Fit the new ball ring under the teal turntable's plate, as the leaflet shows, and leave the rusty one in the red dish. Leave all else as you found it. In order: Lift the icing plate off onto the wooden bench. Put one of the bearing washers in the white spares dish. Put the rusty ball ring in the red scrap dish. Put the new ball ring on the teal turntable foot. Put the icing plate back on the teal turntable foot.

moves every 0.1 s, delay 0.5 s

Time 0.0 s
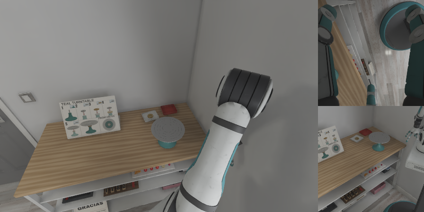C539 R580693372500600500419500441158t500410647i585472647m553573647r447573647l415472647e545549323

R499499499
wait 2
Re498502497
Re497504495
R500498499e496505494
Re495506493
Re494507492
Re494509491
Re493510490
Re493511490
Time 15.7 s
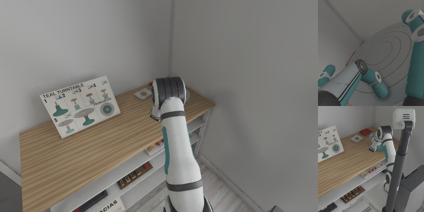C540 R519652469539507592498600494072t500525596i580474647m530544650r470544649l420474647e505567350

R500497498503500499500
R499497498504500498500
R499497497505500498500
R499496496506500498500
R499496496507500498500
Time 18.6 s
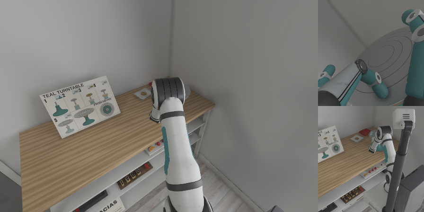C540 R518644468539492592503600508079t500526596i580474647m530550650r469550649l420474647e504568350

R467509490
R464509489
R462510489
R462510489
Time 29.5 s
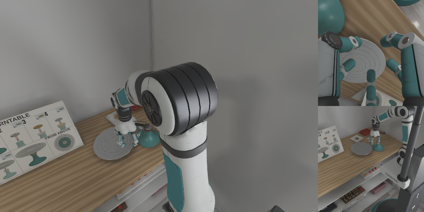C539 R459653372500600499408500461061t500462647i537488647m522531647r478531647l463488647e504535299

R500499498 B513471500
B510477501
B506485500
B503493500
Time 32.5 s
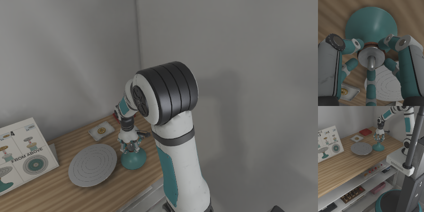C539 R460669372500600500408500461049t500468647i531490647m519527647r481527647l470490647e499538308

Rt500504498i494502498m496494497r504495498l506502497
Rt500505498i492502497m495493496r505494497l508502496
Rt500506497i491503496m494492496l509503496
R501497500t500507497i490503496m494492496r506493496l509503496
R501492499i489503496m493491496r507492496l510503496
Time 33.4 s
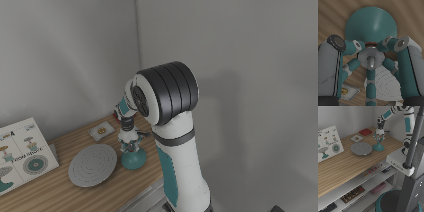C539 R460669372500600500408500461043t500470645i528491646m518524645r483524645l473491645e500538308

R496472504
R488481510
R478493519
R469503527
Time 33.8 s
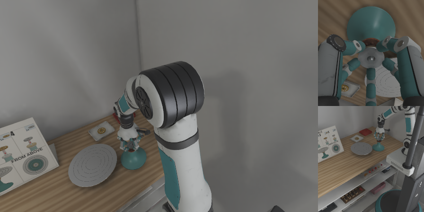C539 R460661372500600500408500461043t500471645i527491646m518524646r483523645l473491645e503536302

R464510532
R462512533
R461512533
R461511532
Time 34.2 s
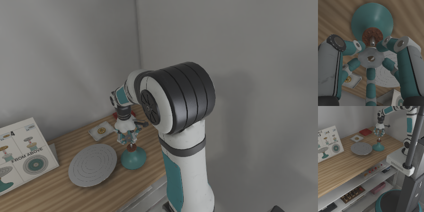C539 R456651376500600500408500461043t500471645i527491646m518524646r483523645l473491645e502536303

R461511533
R461511533
R461511533
R461511533
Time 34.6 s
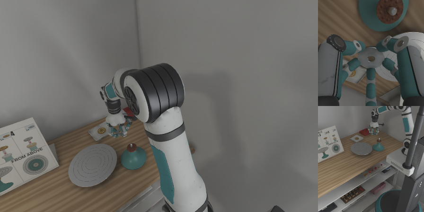C539 R440655389501600500408501461043t500471645i527491646m518524646r483523645l473491645e490545318

R463511532m492492495r507493496l510502496
R465510530
R469510527
R474515522
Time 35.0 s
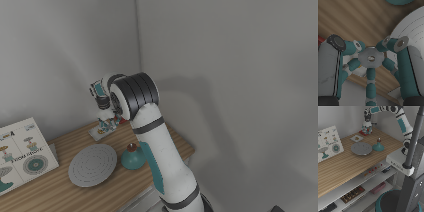C539 R425660402501600500408501461043t500471645i527491646m518524646r483523645l473491645e481555328

R481518517
R490517509
R497512503
R501505500
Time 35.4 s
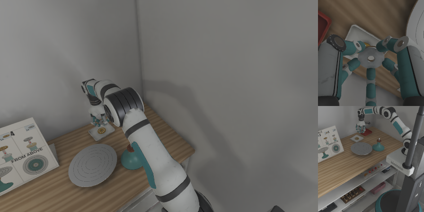C539 R407666417501600500408501461043t500470645i527491646m517524645r483523645l473491645e468580341

hold
hold
R501504499
R501511499500500501500
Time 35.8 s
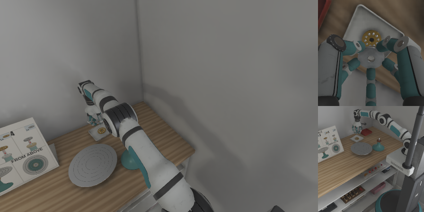C540 R400673423501600500408500461043t500470645i527491646m517524645r483523645l473491645e464593345

R501522498
R502529498
R501529498
R501524499
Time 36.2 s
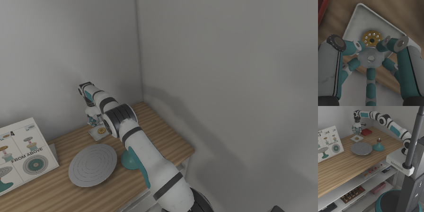C539 R400674423500600500408500461043t500470645i527491646m517524645r483523645l473491645e463594345

R501516500
R502510500
hold
R502500499
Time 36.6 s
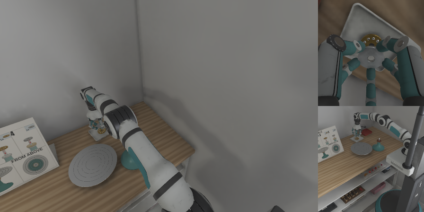C539 R400685423500600500408500461043t500470645i527491646m517524645r483523645l473491645e463598346

hold
hold
Rt500504499i495501498m496496498r504496498l505501498
Rt500499500i500500501m500499500r500499500l501500500
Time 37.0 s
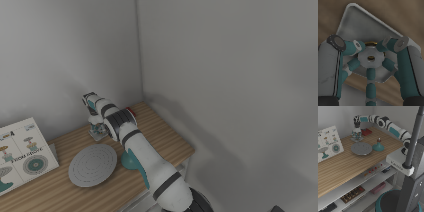C539 R400692423500600500408500461043t500471645i527491646m517524645r483524645l473491645e462600347

Ri501500500m500501500r500501500l499500500
Rm500501500r500501500
Rt500500499i500500499m500501500r499501500l499500500
R501498500t500499500i501500500r499502500l499500500
R501494500t500495500i505498500m503504500r497505500l495498500
R501488499t500494501i507498500m504505500r496506501l494498500
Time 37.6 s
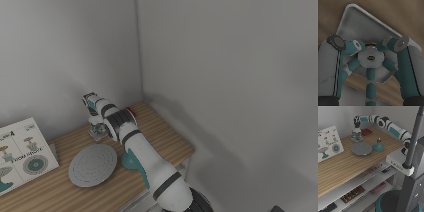C539 R400692423500600500408500461045t500469646i529490646m518525646r482524645l472490646e462601347

R502478499l494498501
R502469499t500497501i504499501
R504464498m501501501
R508465494l499500500
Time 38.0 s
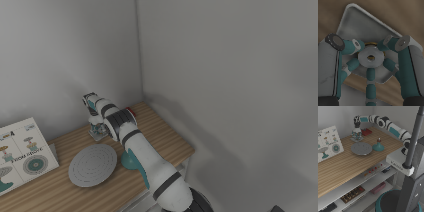C540 R400691423500600500408500461049t500467645i530490646m519526646r481526645l470490646e462600347

R517470487l499500500
R526475480
R534478474
R538481470
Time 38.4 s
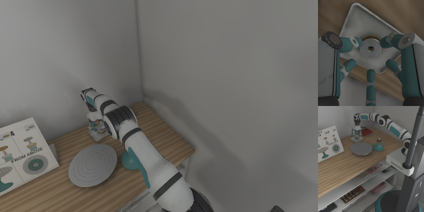C539 R400680422499600500408500461060t500462647i537488647m522531646r478531646l464488647e464593345

R539483468
R539483468
R539483469
R539483469
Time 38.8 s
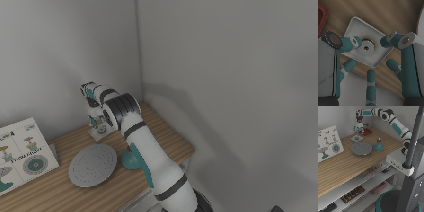C539 R409669414499600500408499461060t500462647i537488647m522531647r478531646l464488647e470573338

R539483469
R540483469
R539483469
R539483469
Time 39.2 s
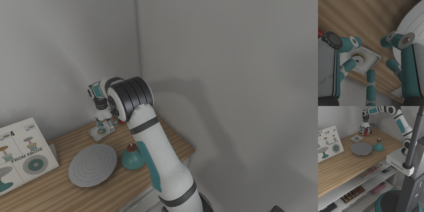C539 R426662401499600501408499461060t500462647i537488647m522531647r478531646l464488647e481554327

R538484469
R537485470
R531492475
R524501482
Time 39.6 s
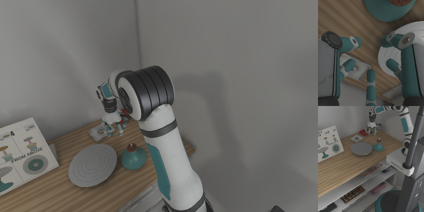C539 R442655387499600501408499461060t500462647i537488647m522531647r478531646l464488647e493542314

R514508490
R506510496
R502508499
hold
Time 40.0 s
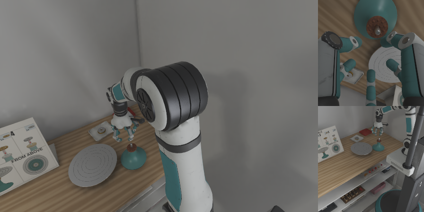C539 R457649375499600501408499461060t500462647i537488647m522531647r478531646l464488647e504535300

hold
hold
R501504500
R501510500
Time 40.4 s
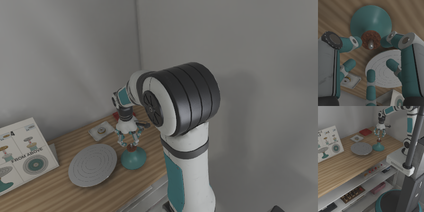C539 R460653372499600500408499461060t500462647i537488647m522531647r478531646l464488647e505535299

R500518499
R500525499
R501528499
R501526500
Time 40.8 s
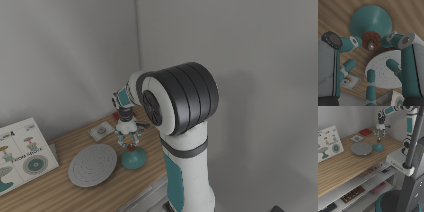C539 R460654372499600500408500461060t500462647i537488647m522531647r478531646l464488647e504535300

R501520500
R501513499
R502505499
hold
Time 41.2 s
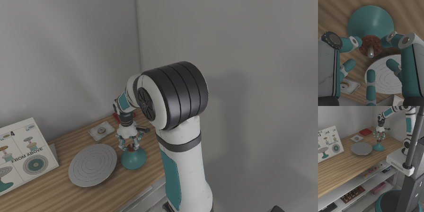C539 R460664372500600500408500461060t500462647i537488647m522531647r478531646l464488647e501537305

hold
R501499500500500499500
hold
R501499499500500500500
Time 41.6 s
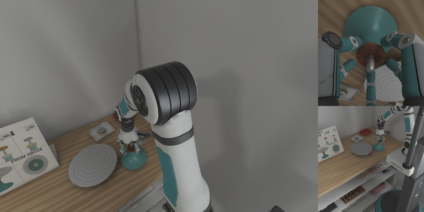C539 R460670372500600500408500461060t500462647i537488647m522531647r478531646l464488647e499538309

R501499499t500502500i498501500m499498500r500499501l502501500
Rt500505500i495502500m497495500r502497501l505502500
Rt500505500r503496500
Rt500505500i495501500m497496500r504495500l505501500
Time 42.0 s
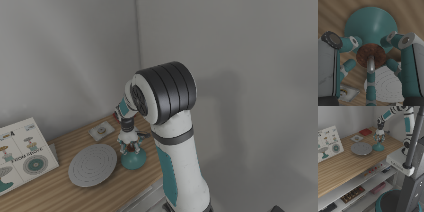C539 R460670372501600500408500461060t500462647i537488647m522531647r478531646l464488647e499538309

Rt500502499i497501499m498498499r502497499l502501499
Rt500505498i493502497m495493497r504494497l507502497
Rt500509496i488504495m492489494r507490495l511504495
Rr507490495l512504495
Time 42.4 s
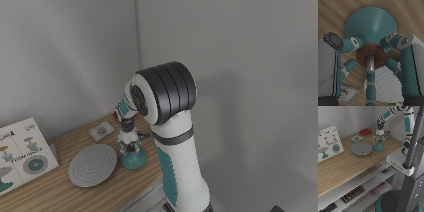C539 R460670372500600500408500461053t500466647i533489647m520527647r479529647l467490647e499538309

Rr507491496l511503496
hold
hold
R501494500i490503496
R501487500
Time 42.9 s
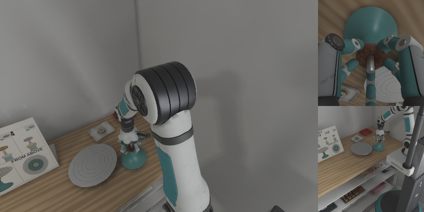C539 R460670372500600500408500461048t500467646i530490646m519526646r481525646l469490646e499538309

R501479499
R501473499
R501469500
R501468501
R499473506500502500500
R497481513500503501500
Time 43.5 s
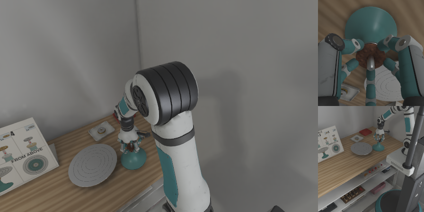C539 R460667372500600500408500461048t500467646i530490646m519525646r481525646l469490646e501537306

R493493526501506501500
R490503537502508502500
R487510543502510502500
R487511544502510502500
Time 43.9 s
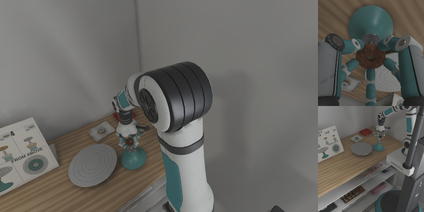C539 R460654373500600500408500462048t500467646i530490646m519525646r481525646l469490646e504535300

R487512544502510502500
R488511544503511503500
R487511544503511503500
R487511544503510502500
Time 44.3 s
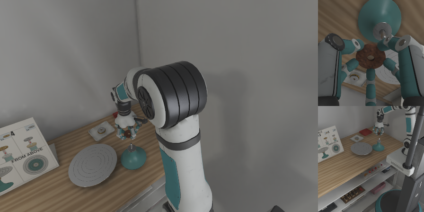C539 R456653385498600502404499471048t500467646i530490646m519525646r481525646l469490646e500539310

R487512545503510502500
R487512545503510502500
R487511544503510503500
R487511544503511503500
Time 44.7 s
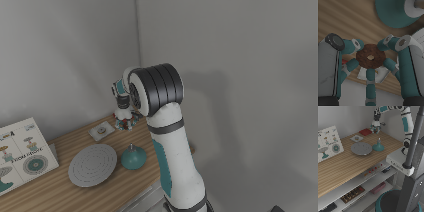C539 R450658404496600505401496486048t500467646i530490646m519525646r481525646l469490646e493547324

R487511544503511502500
R487511544503510502500
R487511544503510502500
R487512543503510503500
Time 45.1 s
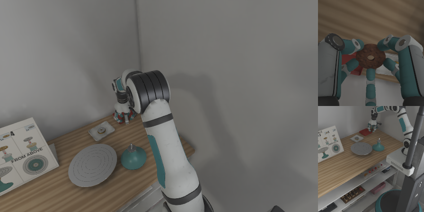C539 R444664424494599509400494501048t500467646i530490646m519525646r481525646l469490646e488559337

R488516537503508502500
R490519528502506501500
R493517516502503501500
R496512507
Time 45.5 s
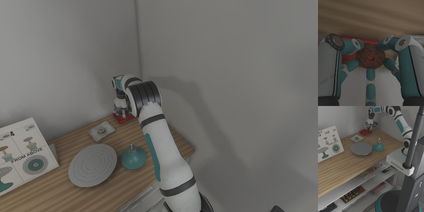C540 R438669443493599513402491517048t500467646i530490646m519525646r481525646l469490646e484577350

R499504501
Rt500509497r507492496l511502496
hold
hold
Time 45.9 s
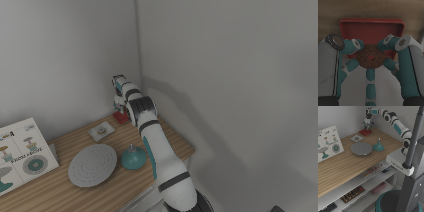C540 R433677458493599515404489527048t500467646i530490646m519525646r481525646l469490646e480598357

hold
hold
R500498499
hold
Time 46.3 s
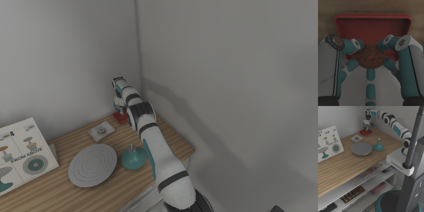C540 R432679459493598517405488527048t500467646i530490646m519525646r481525646l469490646e480600358

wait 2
R500503499
R500509500500500501500
R500517500
R500522501
R500521500
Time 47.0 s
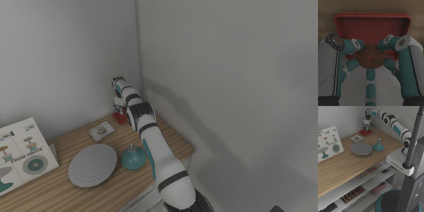C540 R432679459492598517404488527048t500467646i530490646m519525646r481525646l469490646e480600358

R500518499
R501511499
R501507499
R501502499
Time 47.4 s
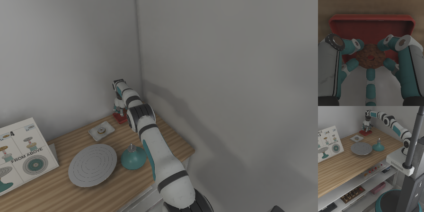C540 R432686460492598517405487527048t500467646i530490646m519525646r481525646l469490646e480605359

hold
hold
R501501499t500505498i495501498m496496498r504496498l506501498
Rt500499500i500500501m500499500r500499500l501500500
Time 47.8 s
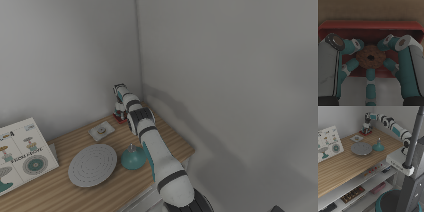C540 R431692460492598517405487527048t500467646i530490646m519525646r481525646l469490646e479609359

Ri501500500m501500500r500501500l499500500
Rt500499500m501500500
Rt500499500i502500500m500501500r500501500l500499500
R501499498t500498500i502499500m500501499l499499499
R501495498i503499500r500500499
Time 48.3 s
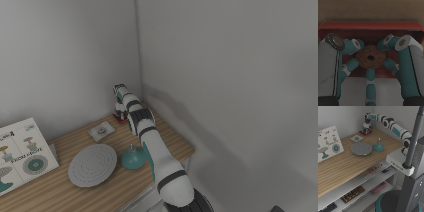C540 R431692460492598517405487527049t500467646i530490646m519526646r481526646l469490646e479609359

R502489498t500497501i503499501
R503479498t500499501m501502501r499501500l499500501
R503470496r499502501
R501468493m501502501l499500501
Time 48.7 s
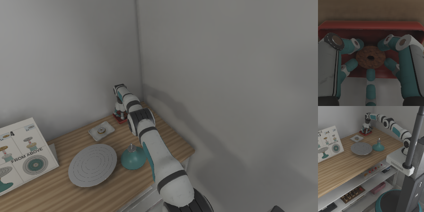C540 R431692460492598517405488527052t500466646i531490645m520527646r480528646l467490646e479609359

R498470488i501500500
R488478480498500499500
R478486472496499498500
R470492466495498497500
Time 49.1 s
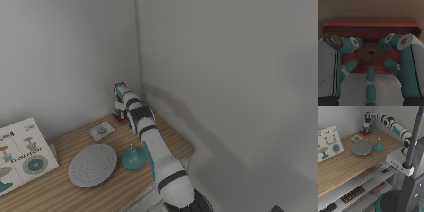C540 R432686459492598517405487527054t500464647i534489646m520528646r479528646l466489646e480602358

R467494463495498497500
R465494462495498497500
R466495462494498498500
R467495463494498498500
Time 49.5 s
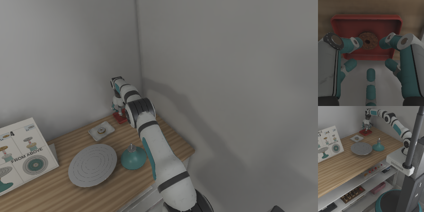C540 R428675453492599515404488527056t500464647i534489646m521529646r479529647l466489646e477592354

R469497465495499498500
R474504471496499498500
R482510479497499499500
R491513489498499499500
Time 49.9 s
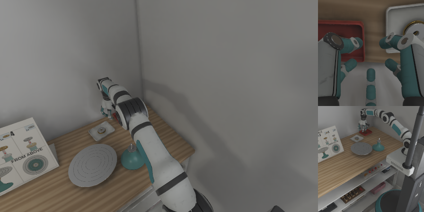C539 R413673438496600508403495525056t500464647i535489646m521529647r479529647l466489646e470590349

R498510496
R502506499
R502501499
hold
